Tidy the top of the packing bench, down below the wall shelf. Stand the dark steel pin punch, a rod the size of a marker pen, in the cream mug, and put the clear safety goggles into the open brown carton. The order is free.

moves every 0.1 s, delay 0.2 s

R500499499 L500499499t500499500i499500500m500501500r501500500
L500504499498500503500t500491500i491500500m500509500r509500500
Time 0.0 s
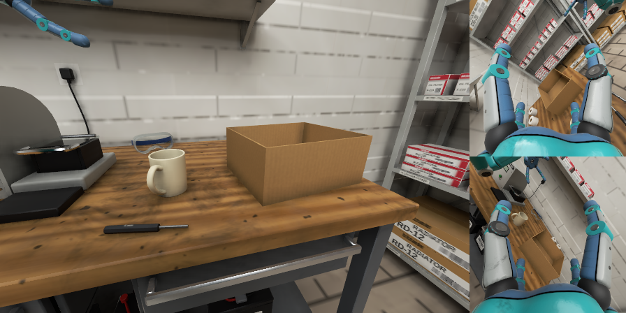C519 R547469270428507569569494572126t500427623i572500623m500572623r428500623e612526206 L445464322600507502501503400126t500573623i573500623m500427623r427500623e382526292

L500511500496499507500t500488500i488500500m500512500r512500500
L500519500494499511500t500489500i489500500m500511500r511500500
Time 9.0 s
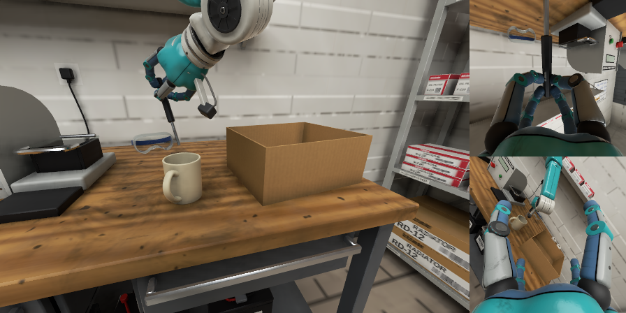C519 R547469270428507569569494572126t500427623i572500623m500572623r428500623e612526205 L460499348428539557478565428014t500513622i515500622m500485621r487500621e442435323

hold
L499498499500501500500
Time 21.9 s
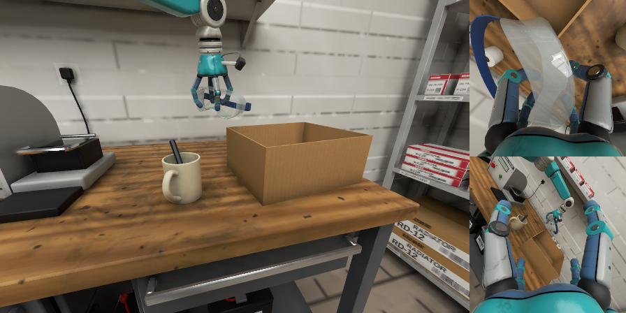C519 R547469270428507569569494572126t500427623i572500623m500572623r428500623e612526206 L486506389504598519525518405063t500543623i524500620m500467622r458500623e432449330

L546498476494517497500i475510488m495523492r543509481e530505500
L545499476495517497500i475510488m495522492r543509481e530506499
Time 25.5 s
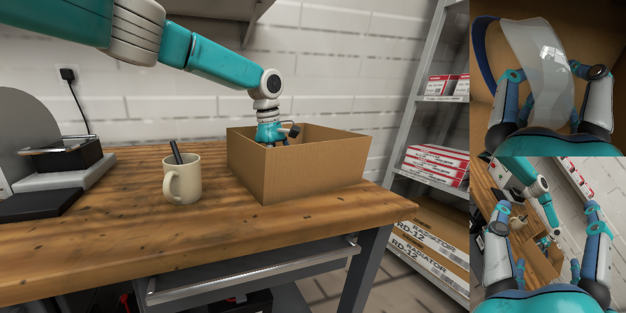C519 R547469270428507569569494572126t500427623i572500623m500572623r428500623e612527205 L524547371518598500477505403067t500546623i525500621m500465622r455500623e457477331

Lt500516500i533500501m500476500r484500500
Lt500517500i540500500m500473500r482500500
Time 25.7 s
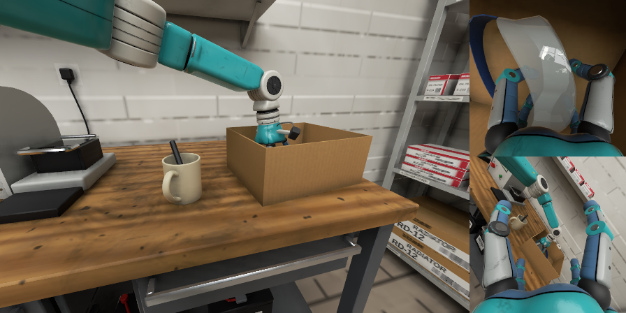C519 R547469270428507569569494572126t500427623i572500623m500572623r428500623e612526205 L524549370518598500477504403071t500547623i527500621m500463622r454500623e457477331

Lt500510500i526500500m500484500r489500500
Lt500501500i510500500m500494500r497500500
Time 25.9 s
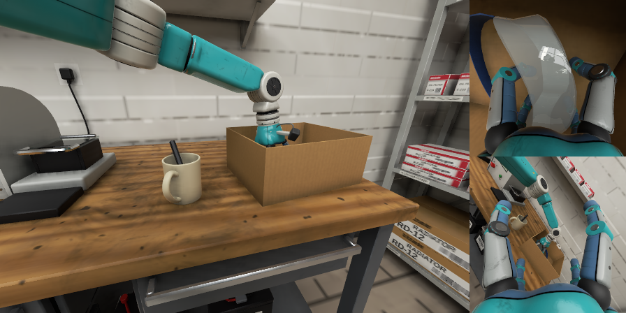C519 R547469270428507569569494572126t500427623i572500623m500572623r428500623e612526205 L524549370518598500477504403093t500556623i544500623m500450623r446500623e457477331

Li499500500
hold
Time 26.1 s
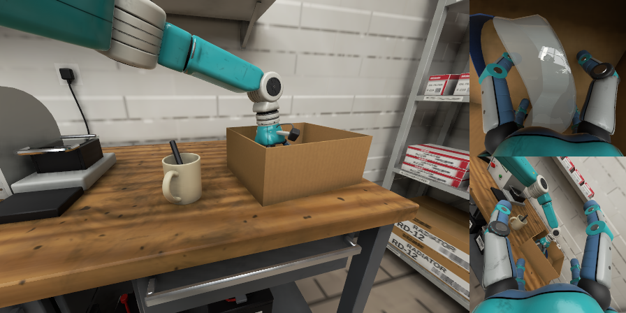C519 R547469270428507569569494572126t500427623i572500623m500572623r428500623e612526205 L523549370518598500477504403111t500563623i563500623m500438623r438500623e457477331

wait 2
L500496499
L500492499
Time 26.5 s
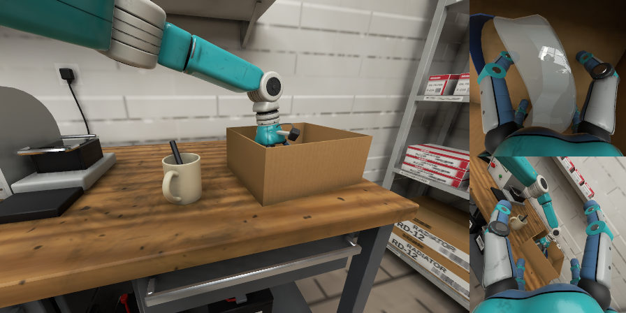C519 R547469270428507569569494572126t500427623i572500623m500572623r428500623e612526205 L523549370518598500477504403108t500561623i560500623m500439623r439500623e457477331

L499486500
L498480500
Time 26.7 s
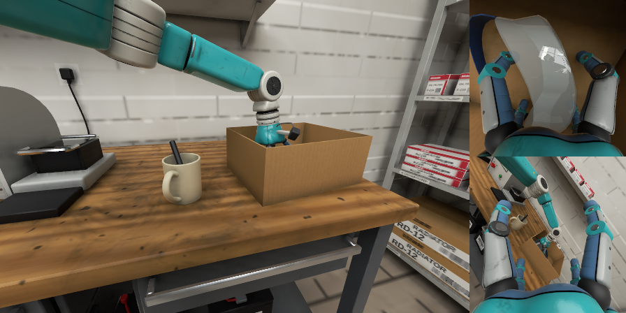C519 R547469270428507569569494572126t500427623i572500623m500572623r428500623e612526205 L524547370518598500477505403108t500561623i560500623m500439623r439500623e457476331

Re500500501 L497473499e496482501
L497464499
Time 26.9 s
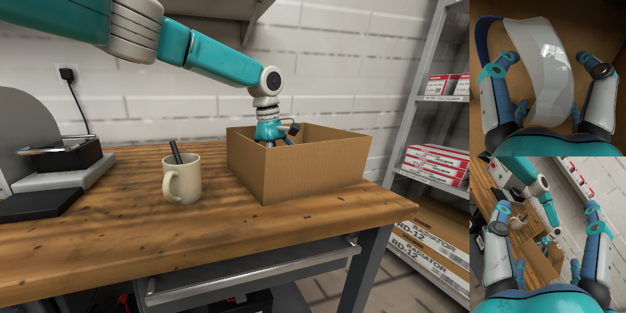C519 R547469270428507569569494572126t500427623i572500623m500572623r428500623e612526205 L523544371518598500477505403108t500561623i560500623m500439623r439500623e456474331

L496457500
L496452500
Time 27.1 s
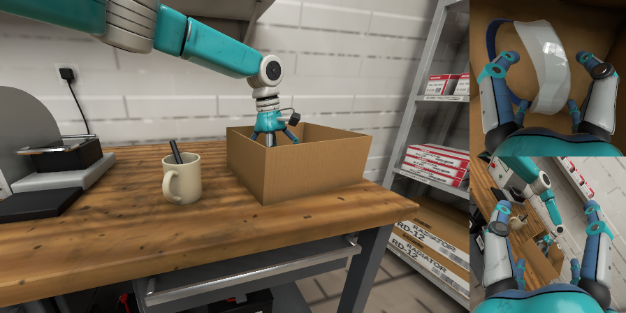C519 R547469270428507569569494572126t500427623i572500623m500572623r428500623e612526205 L523536370518598500477505403108t500561623i560500623m500439623r439500623e455469331

L495450499
L496448499e496473496
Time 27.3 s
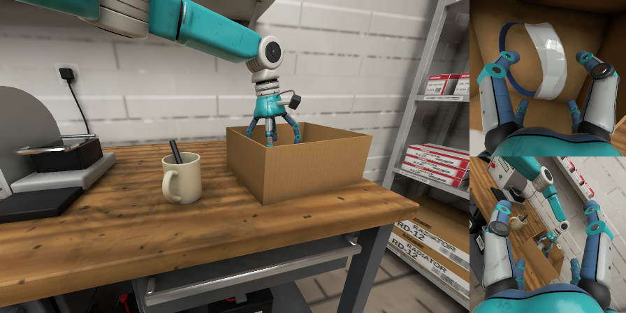C519 R547469270428507569569494572126t500427623i572500623m500572623r428500623e612526205 L522526370518598500477505403108t500561623i560500623m500439623r439500623e453464331

L496449500e499473494
L496449500
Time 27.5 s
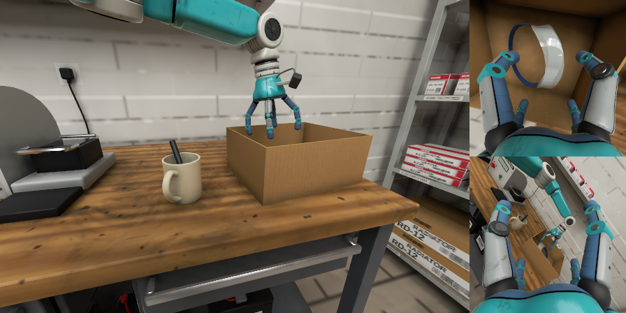C519 R547469270428507569569494572126t500427623i572500623m500572623r428500623e612526205 L521516370518598500477504403108t500561623i560500623m500439623r439500623e452458330

L497453500500500501500
L499458500
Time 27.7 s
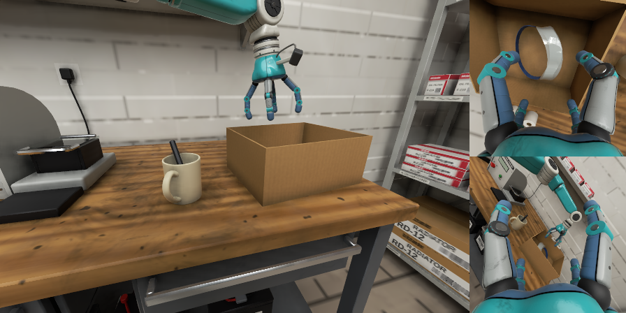C519 R547469270428507569569494572126t500427623i572500623m500572623r428500623e612526205 L520505370518598500477505403108t500561623i560500623m500439623r439500623e452453329

L500466499
L500475499
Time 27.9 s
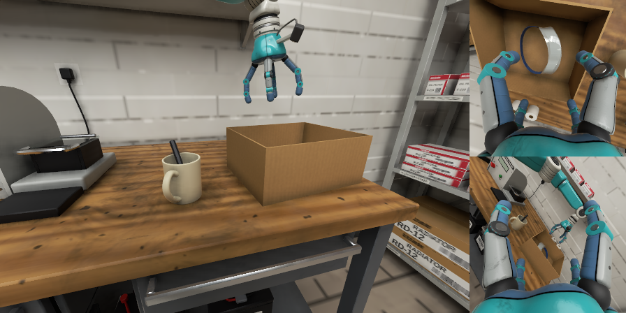C519 R547469270428507569569494572126t500427623i572500623m500572623r428500623e612526205 L520496370518598500477504403108t500561623i560500623m500439623r439500623e453450328

L499485499
hold
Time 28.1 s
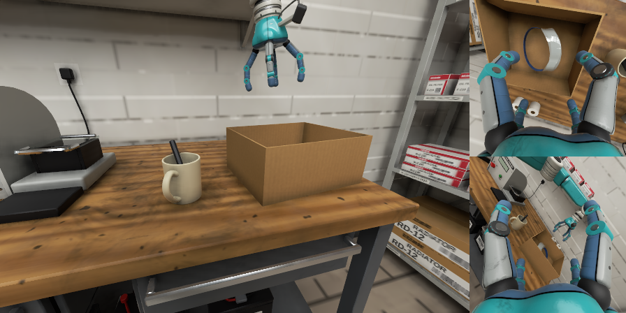C519 R547469270428507569569494572126t500427623i572500623m500572623r428500623e612526206 L520490370518598500477504403108t500561623i560500623m500439623r439500623e454448327

hold
hold
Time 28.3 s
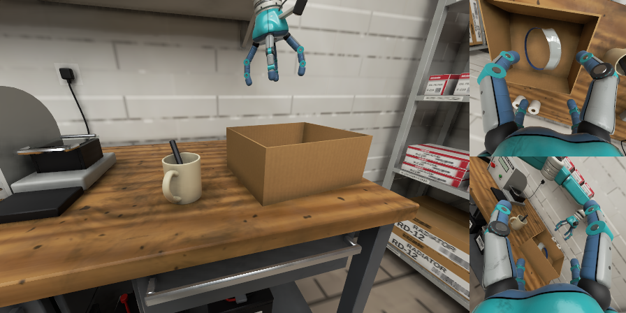C519 R547469270428507569569494572126t500427623i572500623m500572623r428500623e612526205 L520489370518598500477504403108t500561623i560500623m500439623r439500623e454447326

L499498500
hold
hold
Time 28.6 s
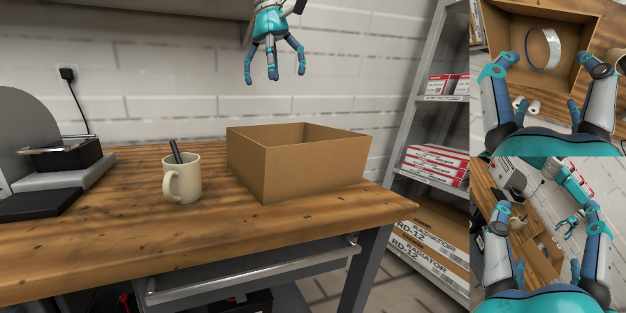C519 R547469270428507569569494572126t500427623i572500623m500572623r428500623e612526205 L520489370518598500477504403108t500561623i560500623m500439623r439500623e455447326

L500499499
hold
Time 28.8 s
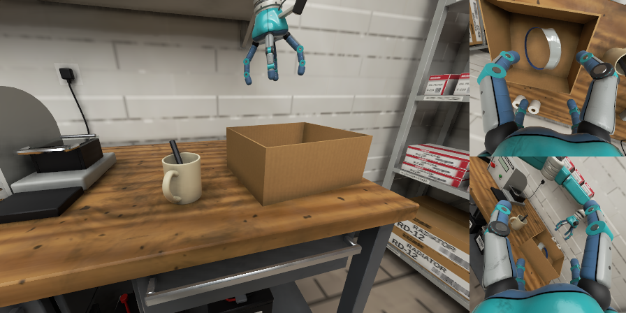C519 R547469270428507569569494572126t500427623i572500623m500572623r428500623e612526205 L520489370518598500477504403108t500561623i560500623m500439623r439500623e455447326

hold
hold
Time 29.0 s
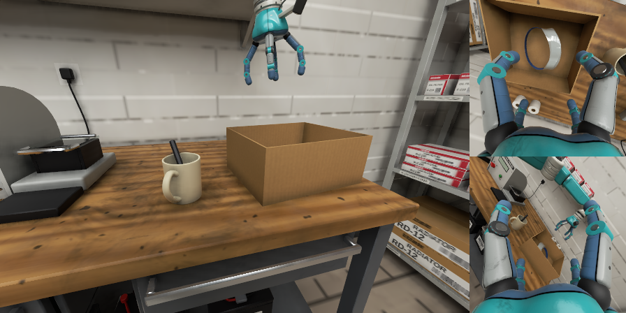C519 R547469270428507569569494572126t500427623i572500623m500572623r428500623e612526205 L520489370518598500477504403108t500561623i560500623m500439623r439500623e455447326

hold
hold
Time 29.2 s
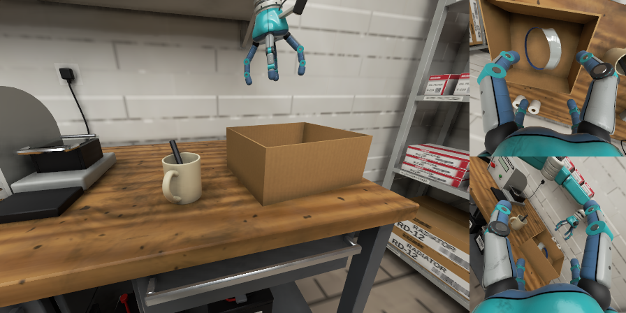C519 R547469270428507569569494572126t500427623i572500623m500572623r428500623e612526205 L520489370518598500477504403108t500561623i560500623m500439623r439500623e455447326

hold
hold
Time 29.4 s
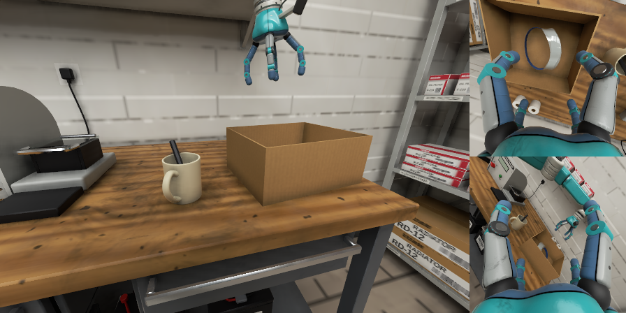C519 R547469270428507569569494572126t500427623i572500623m500572623r428500623e612526205 L520489370518598500477504403108t500561623i560500623m500439623r439500623e455447326

done
